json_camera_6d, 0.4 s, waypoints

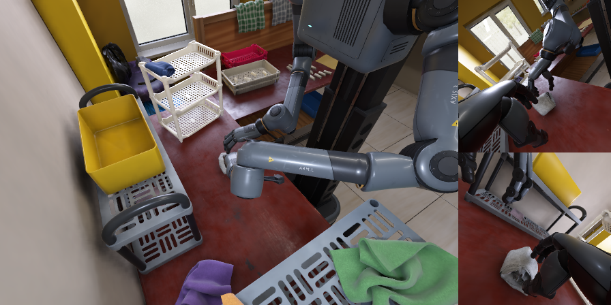R 29 -2 899, -28 65 71, -95 -11 -28, 46, tips 17 16 124, 26 78 125, 6 78 125, -15 79 121. L 34 70 737, -1 49 87, 21 85 -48, 56, tips 17 -10 124, 27 -83 125, 6 -83 125, -16 -83 121. Base. Camera 743, -3 -66 -75
{"right": {"position": [0.029, -0.002, 0.899], "rotation": [0.106, 0.751, -0.652, -0.955, -0.106, -0.277], "gripper": 0.046, "thumb": [0.017, 0.016, 0.124], "index": [0.026, 0.078, 0.125], "middle": [0.006, 0.078, 0.125], "ring": [-0.015, 0.079, 0.121]}, "left": {"position": [0.034, 0.070, 0.737], "rotation": [0.977, -0.178, 0.114, 0.211, 0.852, -0.479], "gripper": 0.056, "thumb": [0.017, -0.010, 0.124], "index": [0.027, -0.083, 0.125], "middle": [0.006, -0.083, 0.125], "ring": [-0.016, -0.083, 0.121]}, "base": [0.000, 0.000, 0.000]}

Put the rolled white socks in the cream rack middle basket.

{"right": {"position": [0.026, 0.028, 0.927], "rotation": [0.080, 0.753, -0.653, -0.957, -0.124, -0.261], "gripper": 0.046, "thumb": [0.017, 0.015, 0.124], "index": [0.026, 0.079, 0.125], "middle": [0.006, 0.078, 0.125], "ring": [-0.016, 0.078, 0.121]}, "left": {"position": [0.034, 0.069, 0.737], "rotation": [0.977, -0.178, 0.113, 0.211, 0.852, -0.479], "gripper": 0.057, "thumb": [0.017, -0.010, 0.124], "index": [0.027, -0.083, 0.125], "middle": [0.006, -0.083, 0.125], "ring": [-0.016, -0.083, 0.121]}, "base": [0.000, 0.000, 0.000]}
